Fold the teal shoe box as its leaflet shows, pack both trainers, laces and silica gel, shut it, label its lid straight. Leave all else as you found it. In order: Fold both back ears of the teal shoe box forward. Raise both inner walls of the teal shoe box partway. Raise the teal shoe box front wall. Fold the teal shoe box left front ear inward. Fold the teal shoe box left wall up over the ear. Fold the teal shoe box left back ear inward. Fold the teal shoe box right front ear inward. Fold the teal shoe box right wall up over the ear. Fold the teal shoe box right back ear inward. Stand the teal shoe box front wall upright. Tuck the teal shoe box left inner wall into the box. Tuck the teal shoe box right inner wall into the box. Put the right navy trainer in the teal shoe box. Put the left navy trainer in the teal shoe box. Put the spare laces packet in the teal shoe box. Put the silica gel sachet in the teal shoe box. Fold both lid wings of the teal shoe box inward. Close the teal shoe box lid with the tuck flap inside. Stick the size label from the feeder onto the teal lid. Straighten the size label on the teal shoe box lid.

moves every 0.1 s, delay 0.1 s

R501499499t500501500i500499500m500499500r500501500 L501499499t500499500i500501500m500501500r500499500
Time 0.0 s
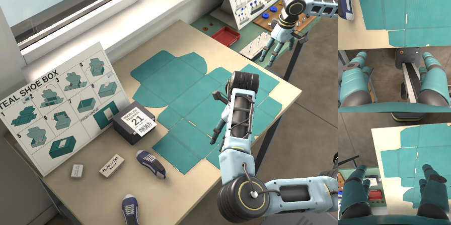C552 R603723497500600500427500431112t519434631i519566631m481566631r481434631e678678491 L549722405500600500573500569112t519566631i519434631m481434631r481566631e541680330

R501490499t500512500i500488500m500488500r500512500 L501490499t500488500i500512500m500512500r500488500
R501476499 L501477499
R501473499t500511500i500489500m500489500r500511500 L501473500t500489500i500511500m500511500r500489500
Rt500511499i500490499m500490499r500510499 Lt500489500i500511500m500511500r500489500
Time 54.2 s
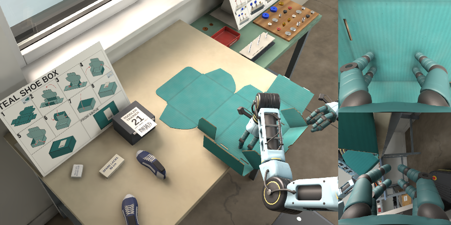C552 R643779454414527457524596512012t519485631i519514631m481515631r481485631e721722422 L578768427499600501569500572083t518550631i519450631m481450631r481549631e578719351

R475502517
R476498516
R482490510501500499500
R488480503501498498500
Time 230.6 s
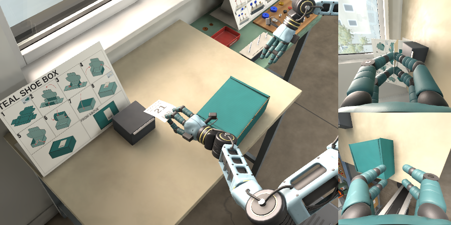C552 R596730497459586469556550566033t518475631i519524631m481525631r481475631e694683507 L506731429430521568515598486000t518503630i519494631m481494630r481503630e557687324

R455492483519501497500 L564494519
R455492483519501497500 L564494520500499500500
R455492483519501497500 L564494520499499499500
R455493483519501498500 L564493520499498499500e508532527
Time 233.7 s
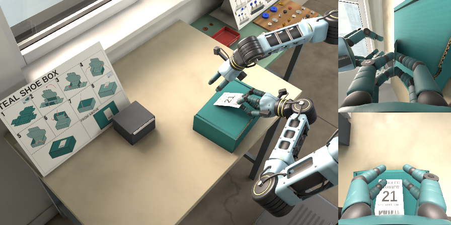C552 R546733468468591525562500579034t518475631i519525631m481525631r481475631e637677477 L567736448429544555534590473000t518503630i519494631m481494630r481503630e571716350

R511523486 L506514496494500493500
R509519492 L505510497495500494500
R506514496
R503510499
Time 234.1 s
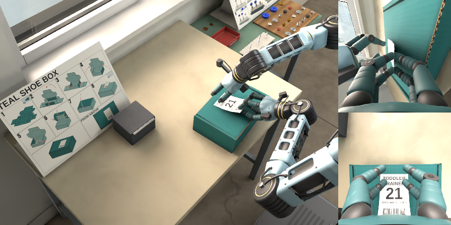C552 R549741462468591525561500579034t518475631i519525631m481525631r481475631e638681476 L569741447432552552541586468000t518503630i519494631m481494630r481503630e572717350

R503508499
hold
R503504500
R502503500
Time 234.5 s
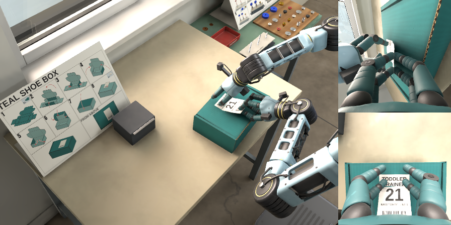C552 R550744462468591525561500579034t518475631i519525631m481525631r481475631e638682476 L569742446433553552542585467000t518503630i519494631m481494630r481503630e572717350

hold
hold
Rm500501501 Lt501500500i500510493m500508494r500498499
Lt501500500i500493499m500493499r500501500
Lt500499500r500499500
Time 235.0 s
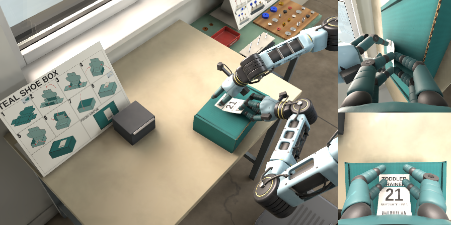C552 R550744462468591525561500579034t518475631i519525631m481525631r481475631e638682476 L569742446433553552542585467000t518504630i519494630m481493630r481504630e572717350

Li500493499m500493499
Li500491500m500491500r500499500
Li500488501m500488501
Li500487502m500487502
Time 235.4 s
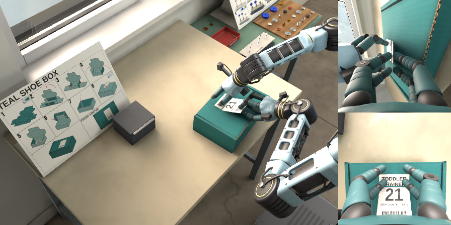C552 R550744462468591525561500579034t518475631i519525631m481525631r481475631e638682476 L569742446433553552542585467001t519503630i519486629m481486629r481503630e572717350

hold
hold
Li500498500m500498500
Rm500502501
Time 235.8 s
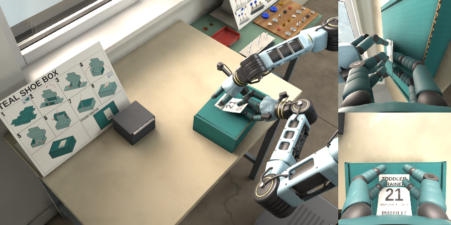C552 R550744462468591525561500579034t518475631i519525631m481525631r481475631e638682476 L569742446433553552542585467013t518503630i519474631m481473631r481503630e572717350

hold
hold
L504500497
L508500494e499499498
L512500491
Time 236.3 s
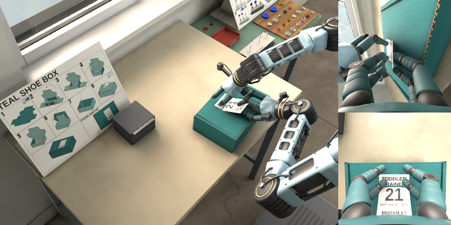C552 R550744462468591525561500579034t518475631i519525631m481525631r481475631e638682476 L570742446433553552542585467014t518504630i519473631m481473630r481504631e572717350

Rr500499501 L515498489
L518496487
L521492484499500499500
Rm500503502 L523491482498500498500
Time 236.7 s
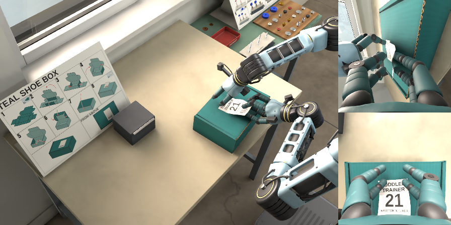C552 R550744461468592525561500579034t518475631i519525631m481525631r481474632e638682476 L574741443433553552542585467015t518504631i519473631m481473630r481505631e573717348

L521490483498500498500
L514494489i500499500m500499500
Rr500500499
Lm500499501
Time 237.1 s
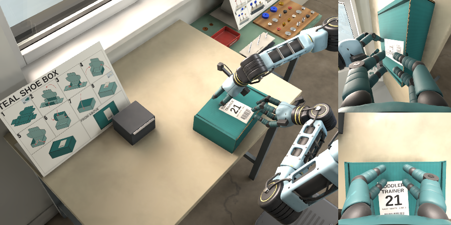C552 R550744461468591525561500579034t518475631i519525631m481525631r481474632e638682476 L581739437434555551544583466014t518503630i519473631m481473630r481503630e575718346

Li500499500
hold
Rm500503501
hold
L501500501
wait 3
R503497499
R506492496
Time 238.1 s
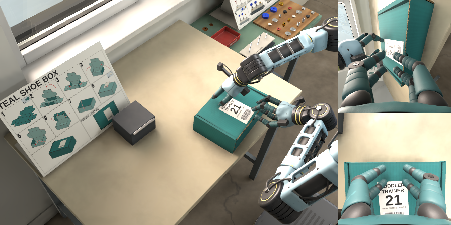C552 R550744461468591525561499579034t518475631i519525631m481525631r481474631e638682476 L581739437434556551544583466015t518503630i519472631m481472631r481503630e576718346

R510492490
R514495485m500499500
R512502487m500498499
R507506493
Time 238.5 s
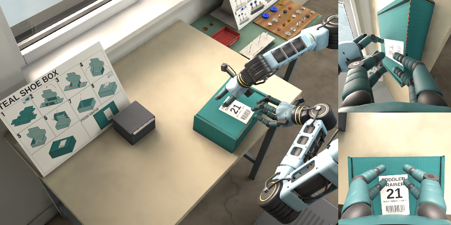C552 R553742458468591525561500579034t518475631i519525631m481527632r481474631e639682478 L581739437434556551544583466015t518503630i519472631m481472631r481503630e576719346

R502506498
hold
R500501502
R499500504500501500500
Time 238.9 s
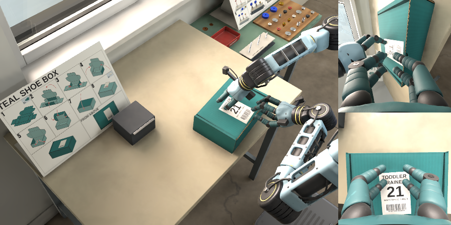C552 R554744457468591525561500579034t518475631i519525631m481525631r481474631e639683478 L581739437434556551544583466015t518503630i519472631m481472631r481503630e576718346

R498499505500502500500
R497499506500502500500
R497499506500502500500
R497499506500502500500
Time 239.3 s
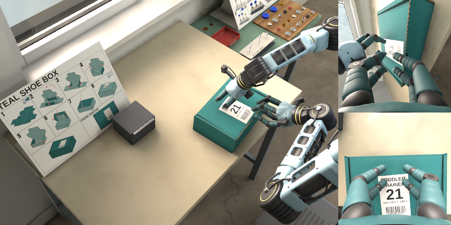C552 R553744459469591526563500578034t518475631i519525631m481525631r481474631e639682477 L581739437434556551544583466015t518503630i519472631m481472631r481503630e576718346

R497499505500502500500
R498500505500502501500
R499500503
hold
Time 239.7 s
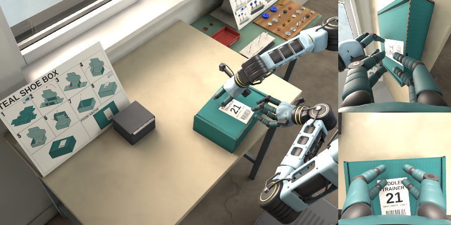C552 R551744461469591526565500576034t518475631i519525631m481525631r481474631e638682476 L581739437434556551544583466015t518503630i519472631m481472631r481503630e576718346

hold
hold
R503498497
R505498494m500501500
R506500493
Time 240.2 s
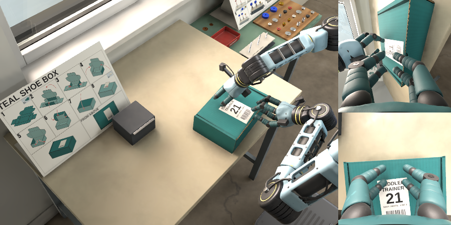C552 R551744460469591526565500576034t518475631i519525631m481525631r481474631e638682476 L581739437434556551544583466015t518503630i519472631m481472631r481503630e576718346

R505502494
R504503497
hold
R500501502500501500500
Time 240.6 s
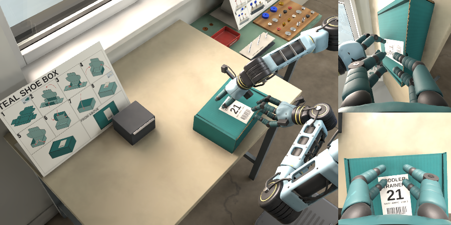C552 R553744459469591526565500576034t518475631i519525631m481525631r481474631e638682477 L581739437434556551544583466015t518503630i519472631m481472631r481503630e576718346

R499501504500502500500
R497501505500502500500r500500501
R497501506500502500500
R497501507500502500500r500500501
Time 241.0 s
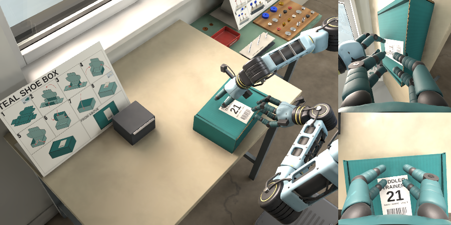C552 R552744460470591527566500575034t518475631i519525631m481525631r481475631e638682476 L581739437434556551544583466015t518503630i519472631m481472631r481503630e576718346

R497501507500503500500
R497501507m500500501
R497501507501502500500
R498501505
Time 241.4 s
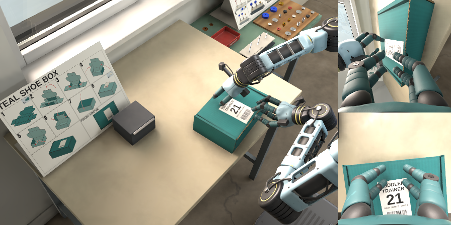C552 R551744462471592527568500573034t518475631i519525631m481525631r481475631e637682475 L581739437434556551544583466015t518503630i519472631m481472631r481503630e576718346

R499501503501501501500m500501501
hold
hold
Rm500502500
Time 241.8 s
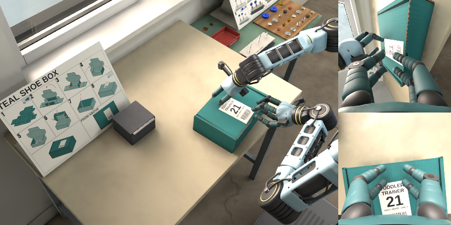C552 R550744462471591528569500572034t518475631i519525631m481524631r481475631e637682474 L581739437434556551544583466015t518503630i519472631m481472631r481503630e576718346

R501501500500499500500 L501500499t500512501i500509500m500510500r500513501
R501496498499494499500 L497503492502501501500t500527501i500497500m500498500r500527501
R502491496497490497500 L494506484504501501500t500532501i500490500m500490500r500532500
R506491490494491494500 L491508478505501502500i500487500e488484471
R510495485492495491500 L490508476506501503500r500513499
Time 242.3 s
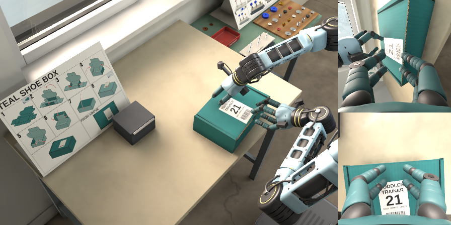C552 R550743462471592525565500576034t518475631i519525631m481526631r481474631e637681475 L580740435434554553543584467038t518526632i519472631m481472632r481524632e575717343

R510502487493498492500m500499500 L490508476506501503500
R507507492495500494500 L489508477506501502500
R504509497 L488508477505501502500
R503509499 L488508477505501502500
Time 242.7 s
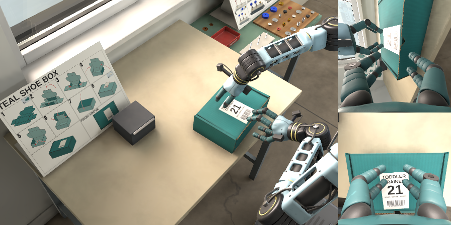C552 R553743458478596517561500579034t518475631i519525631m481526631r481474631e637681474 L576742427434548557540588473058t518537631i519463631m481464631r481537631e571710332

R502506500 L488507477505501502500m500499500
R502502500 L488507477506501502500
R502497500 L486507478506501502500
R503491499 L485507479505501502500
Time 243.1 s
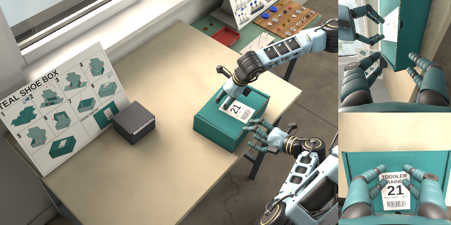C552 R553745457479597516562500579034t518475631i519525631m481525631r481474631e636682474 L571745419433543561538590478058t518537631i519463631m481463631r481537631e569702323

R511490494 L485506479505501501500
R520493488 L485505479504501501500
R523500485 L484504480504501501500
R519505488 L482503482504501501500
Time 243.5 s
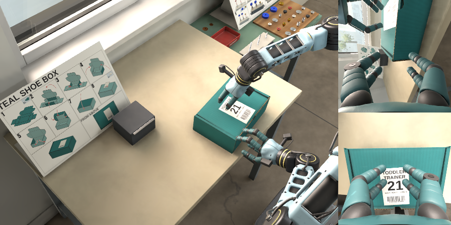C552 R556742455479597516562500579034t518475631i519525631m481525631r481474631e638681477 L565747411434538565536592484058t518537631i519463631m481463631r481537631e567694316

R511509493 L479502484
R505510497 L478501487
R502507499 L476498491499500500500
R502502500 L476496496497499501500
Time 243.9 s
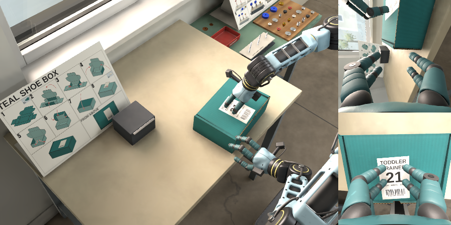C552 R561745452479597516562500579034t518475631i519525631m481525631r481474631e640683478 L558748405434535567536592487058t518537631i519463631m481463631r481537631e565686313

R502498500 L476493501495499501500
R503494499 L476492506493499501500
R509491495m500501500 L477490509492499502500
R516491490 L479489511491499502500
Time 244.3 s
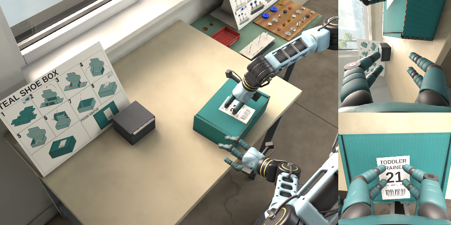C552 R561744452480597516562500579034t518475631i519525631m481525631r481474631e640683479 L549747405434538564535592482058t518537631i519463631m481463631r481537631e563680312

R520496487 L481488512491499503500
R521501487 L481488513491499503500
R515507491 L480488513492499502500
R508509495 L480487513493498502500
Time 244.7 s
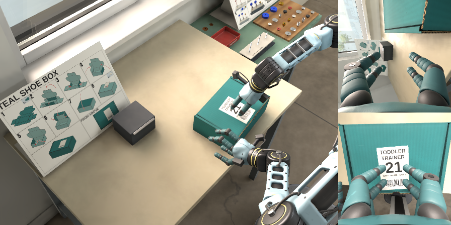C552 R567743448479596516562500579034t518475631i519525631m481526631r481474631e642683481 L541743409432543559533590472058t518537631i519463631m481463631r481537631e562679314

R503508498 L481486513494498501500
R501505499 L482486512495498500500
R501499500 L482485512496499498500
R501495500m500499500 L482484512497499497500
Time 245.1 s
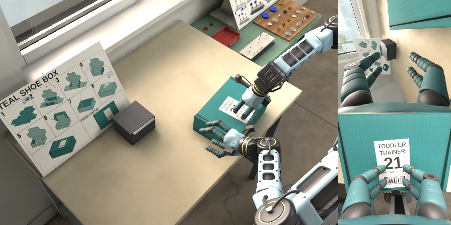C552 R568745447479597516562500579034t518475631i519525631m481526631r481475631e643684481 L533739413430546554532588466058t518537631i519463631m481463631r481537631e560679316

R500485501501499501500 L482483512498499495500
R499477502e499494502 L482482511499498494500
R500478502 L483482510500498493500
R501486502500500499500 L485482510501498493500
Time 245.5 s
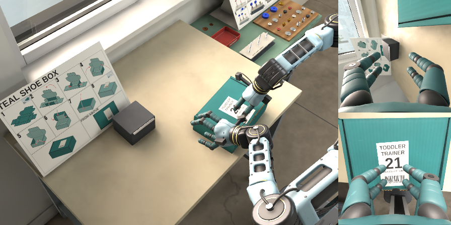C552 R568741447479596516561500579034t518475631i519525631m481525631r481474631e642683482 L526734417432552552538585464058t518537631i519463631m481463631r481537631e558678317

L490487508
hold
R501499500
hold
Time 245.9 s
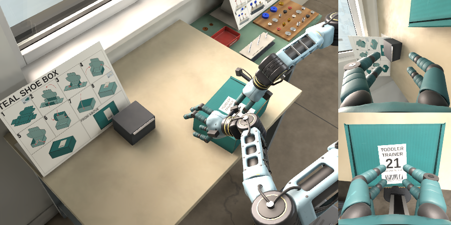C552 R568738448480597516561500579034t518475631i519525631m481525631r481474631e642682482 L522729420435556551544583465058t518537631i519463631m481463631r481537631e557677319

hold
hold
hold
L502499499
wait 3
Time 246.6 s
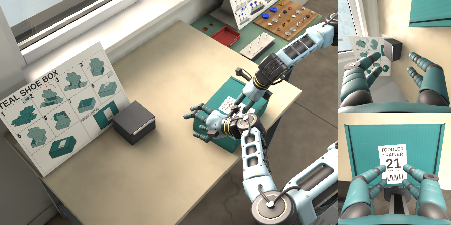C552 R568738448480597516561500579034t518475631i519525631m481525631r481474631e642682482 L522729420434556551544583465058t518537631i519463631m481463631r481537631e557677318

R513495515t500495500i500506500m500505500r500495500
R526491530t500488500i500512500m500512500r500489500
R535489542
R538490544
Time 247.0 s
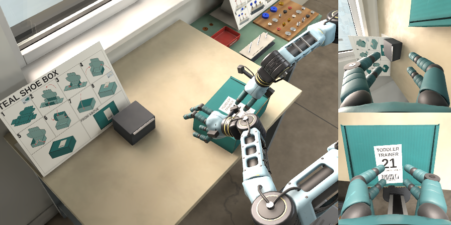C552 R571736452479596517561500579043t518470631i519529631m481529631r481471632e646681487 L522729420435556551544583465058t518537631i519463631m481463631r481537631e557677318

R538490544
R538490544
R537490544
R538490544
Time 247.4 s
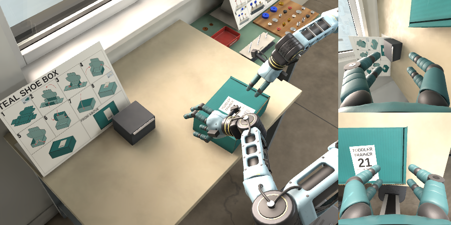C552 R584733467479596516561500579057t518463631i519536631m481537631r481464631e660680499 L522729420435556551544583465058t518537631i519463631m481463631r481537631e557677318

R538490544
R537491541
R526493528
R513496514
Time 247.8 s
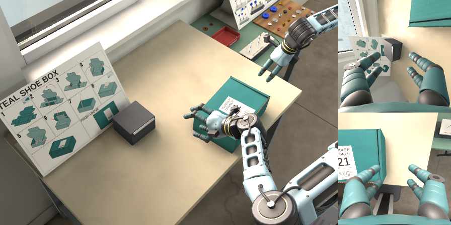C552 R596730483479596516561500579057t518463631i519537631m481537631r481464631e677677507 L522729420435556551544583465058t518537631i519463631m481463631r481537631e557676318

L501499500
hold
R501500500
hold
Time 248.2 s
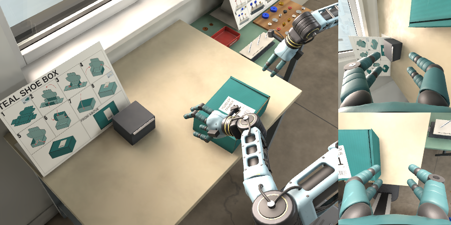C552 R599729486479596516561500579057t518463631i519537631m481537631r481464631e681676508 L522729420434556551544583465058t518537631i519463631m481463631r481537631e557677318

hold
hold
hold
hold
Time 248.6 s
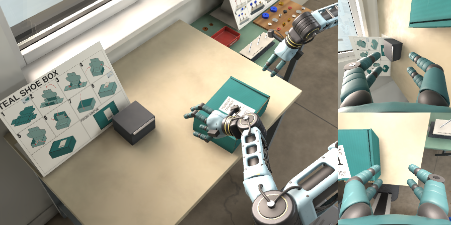C552 R600729486479597516561500579057t518463631i519537631m481537631r481464631e681676508 L522729420434556551544583465058t518537631i519463631m481463631r481537631e557677318

hold
hold
hold
hold
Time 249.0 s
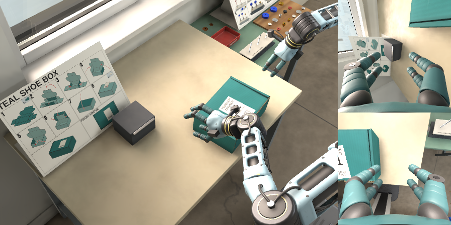C552 R599729486480597516561500579057t518463631i519537631m481537631r481464631e681676508 L522729420434556551544583465058t518537631i519463631m481463631r481537631e557677318

hold
hold
hold
hold
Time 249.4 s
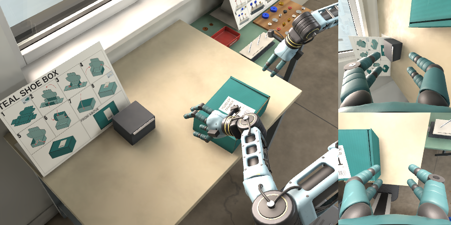C552 R599729486480597516561500579057t518463631i519537631m481537631r481464631e681676508 L522729420434556551544583465058t518537631i519463631m481463631r481537631e557677318

done
